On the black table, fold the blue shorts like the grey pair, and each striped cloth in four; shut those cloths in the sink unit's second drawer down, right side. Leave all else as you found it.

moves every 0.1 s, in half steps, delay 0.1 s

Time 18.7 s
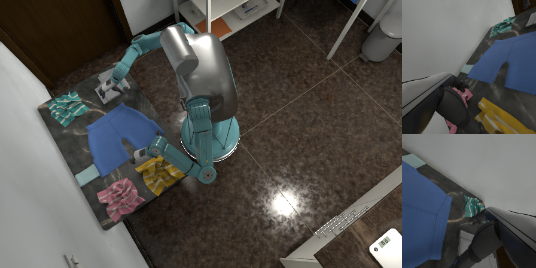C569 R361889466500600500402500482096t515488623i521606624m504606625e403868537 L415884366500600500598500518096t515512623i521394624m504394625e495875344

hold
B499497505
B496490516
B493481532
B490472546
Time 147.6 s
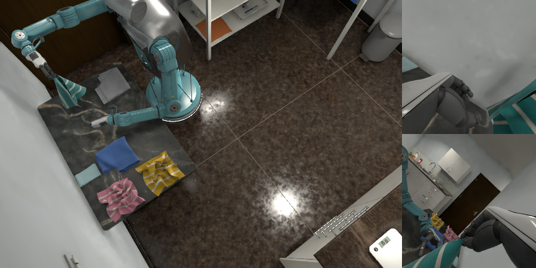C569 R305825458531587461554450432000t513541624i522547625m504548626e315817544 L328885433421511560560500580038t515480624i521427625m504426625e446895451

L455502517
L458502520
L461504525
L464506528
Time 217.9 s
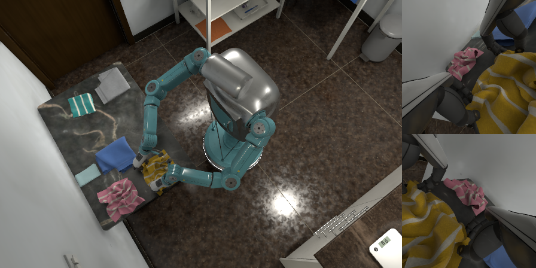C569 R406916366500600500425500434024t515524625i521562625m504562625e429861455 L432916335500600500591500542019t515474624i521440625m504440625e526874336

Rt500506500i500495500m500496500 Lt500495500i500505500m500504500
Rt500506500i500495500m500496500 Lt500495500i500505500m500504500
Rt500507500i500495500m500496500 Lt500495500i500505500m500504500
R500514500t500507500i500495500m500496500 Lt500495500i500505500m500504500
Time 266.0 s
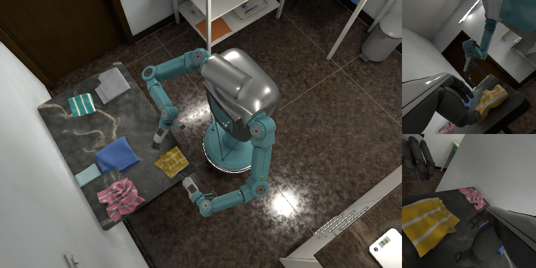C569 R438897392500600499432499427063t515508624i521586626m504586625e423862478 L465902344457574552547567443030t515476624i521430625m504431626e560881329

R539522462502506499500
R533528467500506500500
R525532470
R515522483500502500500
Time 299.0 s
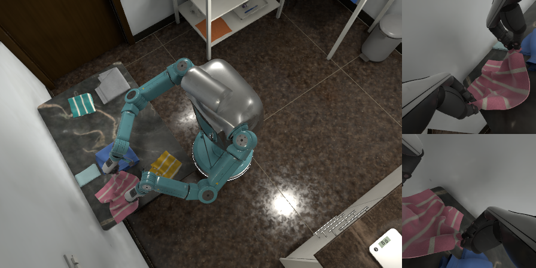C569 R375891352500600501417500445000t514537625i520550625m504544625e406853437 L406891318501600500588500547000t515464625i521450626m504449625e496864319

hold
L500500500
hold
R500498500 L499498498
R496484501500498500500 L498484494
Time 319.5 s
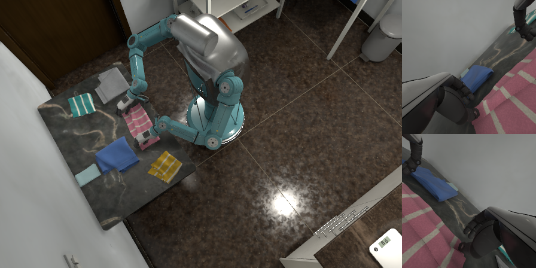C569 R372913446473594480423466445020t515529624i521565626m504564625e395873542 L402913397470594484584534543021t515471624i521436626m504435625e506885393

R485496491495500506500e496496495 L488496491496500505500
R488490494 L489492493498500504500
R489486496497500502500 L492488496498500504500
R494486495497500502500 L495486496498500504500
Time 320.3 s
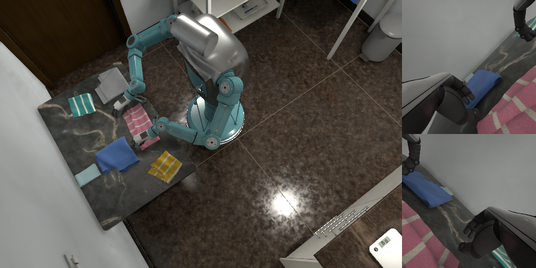C569 R367909443467591476426459447020t515529624i521565626m504564625e394872541 L398909395464592481581540542021t515471624i521436626m504435625e505885393

hold
R502500499 L501500502
R510498500500496500500 L502498509500502500500
R518494501500492500500 L502494516500504500500
R523492500502492499500 L503492520500506500500
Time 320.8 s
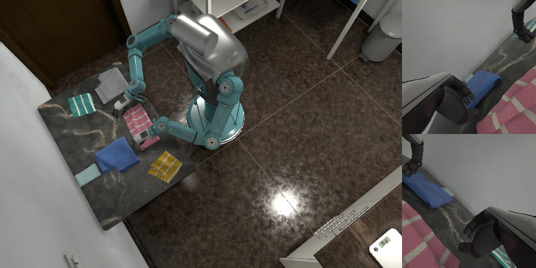C569 R368909443467591475427459445020t515529624i521565626m504564625e394872541 L398909396464591481582540541021t515471624i521436626m504435625e505885393

R526494500502490499500 L504494522500506500500
R529494498502488499500 L504494525500506500500e499496496
R532494498500488497500 L504494528502508499500
R534494499499486498500 L505494532502510499500
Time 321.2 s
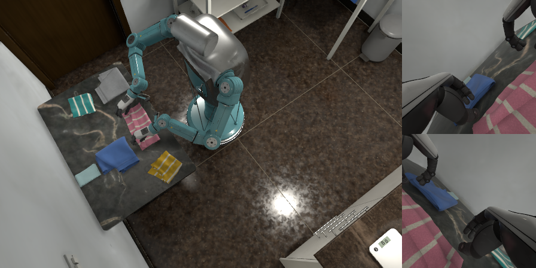C569 R374907442470592474431460439020t515529624i521565626m504564625e394871543 L399907401463592483583540538021t515471624i521436626m504435625e505885393

R540498499502484499500 L505498536502510499500
R546500497502482499500 L506500543502510499500
R550504496502482499500e498496504 L508504547500512497500
R550506496502482499500 L508506547499512498500
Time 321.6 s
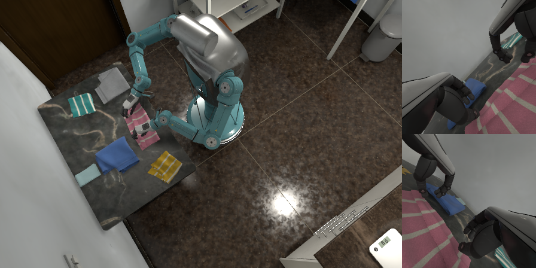C569 R384907442475592471439461431020t515529624i521565626m504564625e394871545 L400907410463592487587539531021t515471624i521436626m504435625e505885393

R545506496500482500500 L508508542500510500500
R535510496502484499500 L507510532502510499500
R525510496502486499500 L506510523502510499500
R514512495500490500500 L501514512500508500500
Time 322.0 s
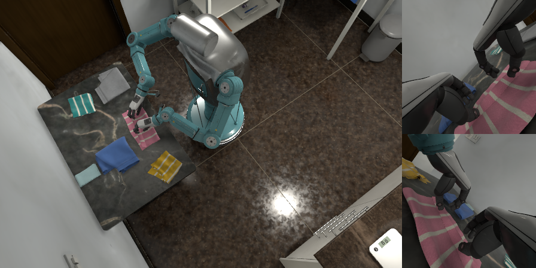C569 R392909441479593469448462424020t515529624i521565626m504564625e394871545 L402909418463592490589538524021t515471624i521436626m504435625e506886395

R505518496499494498500 L498518504
R498522497 L496522498
R495522496 L494522499
R498514497 L496516501
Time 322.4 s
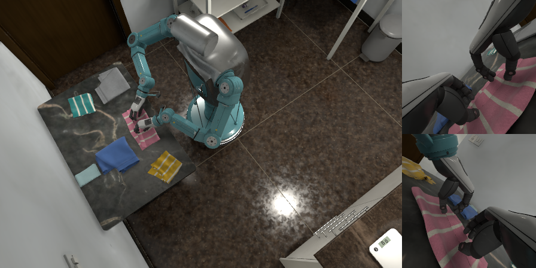C569 R393912440480593468450462422020t515529624i521565626m504564625e395872546 L401913419463592491590538522021t515471624i521436626m504435625e506887396

hold
L500500500
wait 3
R495500496 L495498496
R491500495501500502500 L491498495500500497500
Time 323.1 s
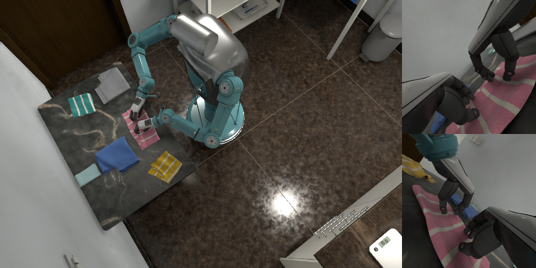C569 R393914440481593468450462422020t515529624i521565626m504564625e395873545 L401914419463592491590538522021t515471624i521436626m504435625e506888396

R488500494 L489500493
R489502493 L488500491
R488500491 L488500491
R485500491 L487500490
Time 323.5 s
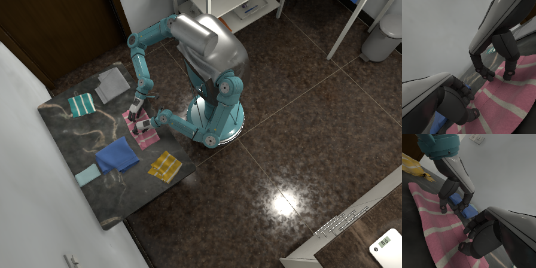C569 R391914438480593468451462422020t515529624i521565626m504564625e395873544 L399914417464593491590537522021t515471624i521436626m504435625e504887396

R483500491 L484500489
R481500489 L483500488e486488495
R481500489 L483500488
R481500489 L483500488
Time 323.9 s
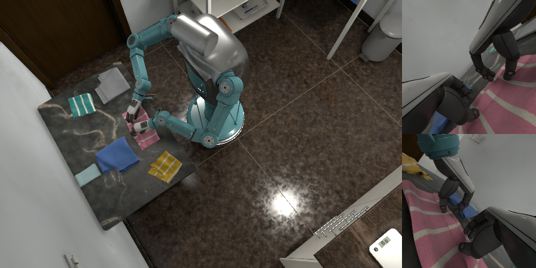C569 R387914436480593468451462422020t515529624i521565626m504564625e394872543 L396914415464593491590537522021t515471624i521436626m504435625e502885396

R481502489 L484500489
R481502489e493490488 L486500488
R484500489 L487500490
R484498489 L487500490
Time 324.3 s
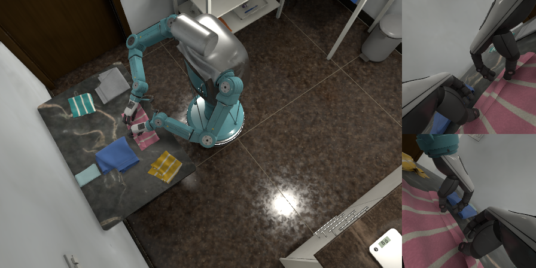C569 R383914434480593468451463422020t515529624i521565626m504564625e393871541 L392914413464593491590537522021t515471624i521436626m504435625e500884395

R487500493 L488500491
R487500493 L491500492
R489500493 L492500493
R491500495 L492500493
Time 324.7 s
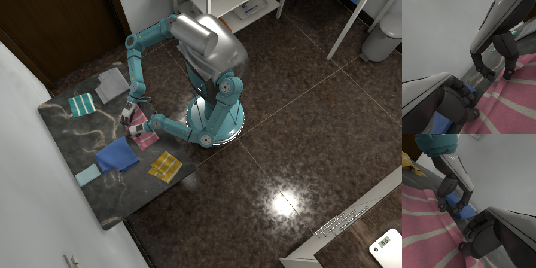C569 R380914432480593468451462422020t515529624i521565626m504564625e393870539 L390914411464593491590537522021t515471624i521436626m504435625e498883396

R493500498
hold
hold
hold
R504490502500502500500 L502490503
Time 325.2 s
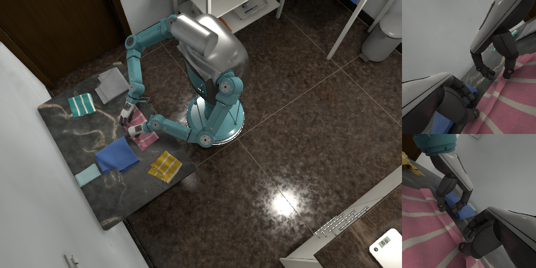C569 R379914431480593468451462422020t515529624i521565626m504564625e393869538 L389914410464593491590537522021t515471624i521436626m504435625e497883396

R508480507500504500500 L505480506
R509474511501504502500 L506476508
R508478514501506502500 L510480510
R509484518500506500500 L514486515
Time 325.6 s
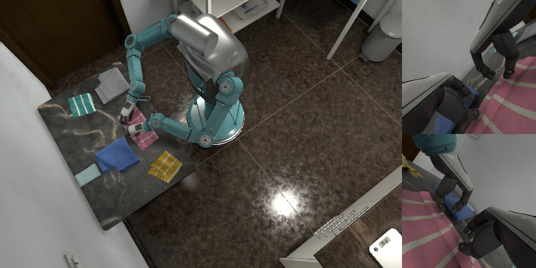C569 R380910433479593469449462423020t515529624i521565626m504564625e392869539 L390911411464593491590537522021t515471624i521436626m504435625e497882395

R510488525500508500500 L519494521
R510490535498510501500 L525496529
R510494545497512502500 L527498535
R510496548497512502500 L530500538e512510503
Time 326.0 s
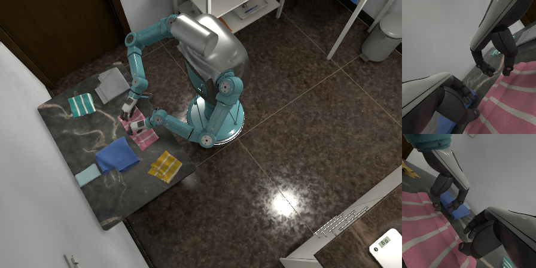C569 R382907438476592470445462426020t515529624i521565626m504564625e393869543 L394908415464593491590538522021t515471624i521436626m504435625e499884395

R506496546498510501500 L530500538
R501500537498510501500 L525502532
R499504528498510501500e504498518 L518504526
R496514518500510500500 L512512519
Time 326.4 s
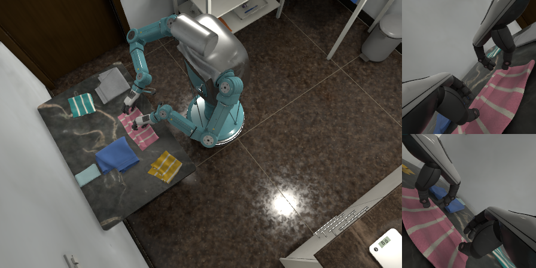C569 R383907448473591470439460432020t515529624i521565626m504564625e394870551 L400908423464593491590537522021t515471624i521436626m504435625e502886397

R494522512500508500500 L509522515
R495528509500508500500 L506528511
R495526506500506500500 L503526508
R497516502500504500500 L502516503
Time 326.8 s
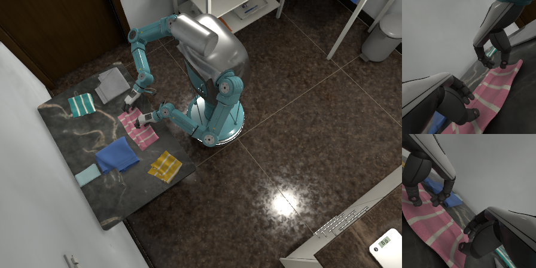C569 R382911451471591472435459436020t515529624i521565626m504564625e396872553 L402912427464593491590537522021t515471624i521436626m504435625e504889399

hold
hold
hold
R496494498 L498492507502508499500
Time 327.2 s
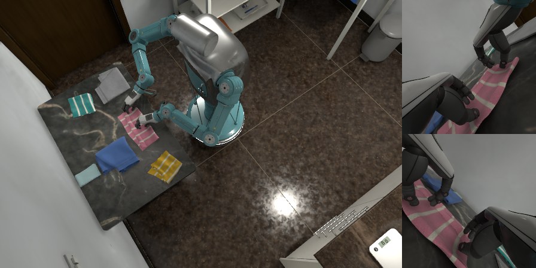C569 R382913452470591472434459437020t515529624i521565626m504564625e396873553 L402914427464593491590537522021t515471624i521436626m504435625e504889400

R492490496 L493484513502514499500
R491488495 L489480516500518497500
R489488493 L489482519500520497500
R488490491 L488486520500522500500
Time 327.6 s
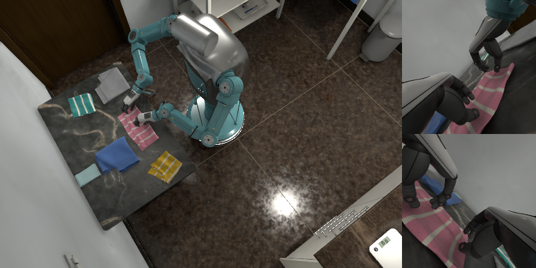C569 R380911451470591472434459437020t515529624i521565626m504564625e396872552 L401911430464593495593536512021t515471624i521436626m504435625e503887398

R487494493 L487494523500524500500
R485498491500498500500 L484498525500528497500
R484500489 L481500528500530497500
R483500488 L482500529502532499500
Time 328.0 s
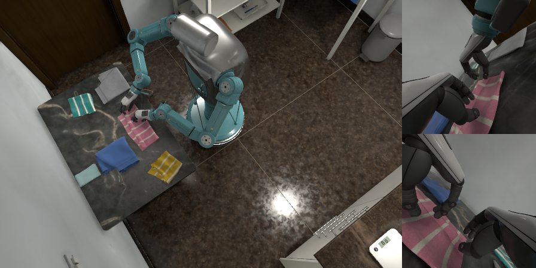C569 R377910449470591472434459437020t515529624i521565626m504564625e395871551 L398910435465594502594535494021t515471624i521436626m504435625e499883395

R484500489 L484500528502530499500e474466482
R488500491 L486500524500528500500
R489500493 L486502521500528500500
R491504495 L488506517502524499500
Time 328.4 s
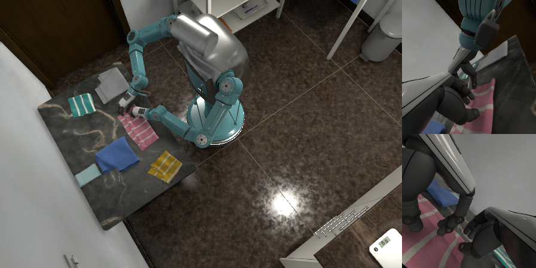C569 R374910447470591472434459437020t515529624i521565626m504564625e394871549 L394910442467594510590535474021t515471624i521436626m504435625e494877392

R495510496 L491510515502520499500
R499516498e499500496 L493516513500518500500
R499516498 L495518509500516500500
R497510500 L496512505500510500500
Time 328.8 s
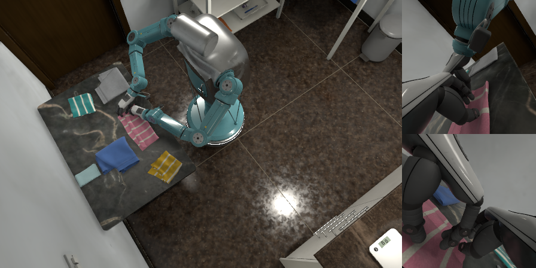C569 R373912446470591472434459437020t515529624i521565626m504564625e394871548 L392913445469594515585534461021t515471624i521436626m504435625e490872391

hold
hold
hold
L500502500
L500504500
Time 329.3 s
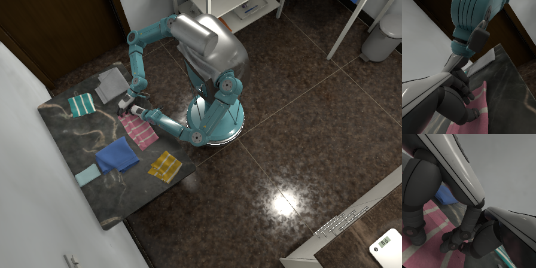C569 R373913446470591472434459437020t515529624i521565626m504564625e394871548 L392914445469594516584534458021t515471624i521436626m504435625e488870391

L500506500
L500508500
L500508500
L502508499
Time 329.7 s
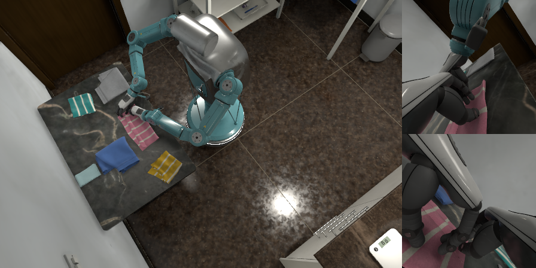C569 R373913446470591472434459437020t515529624i521565626m504564625e394871548 L392915445469594516584534458020t515470624i521436626m504435625e488871391

L502510499
hold
Lt501503501
hold
Lt501504502
hold
Lt501505502
R500502497
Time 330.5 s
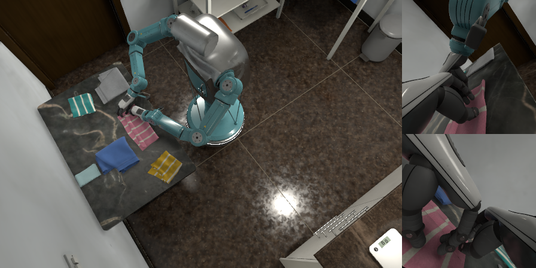C569 R373913446470591472434459437020t515529624i521565626m504564625e394871548 L392915445469594516584535458018t515468624i521436626m504435625e489871391

R500506497 Lt501506501
R499508496502502499500
R499504496 L500510500t501507501
R496500495
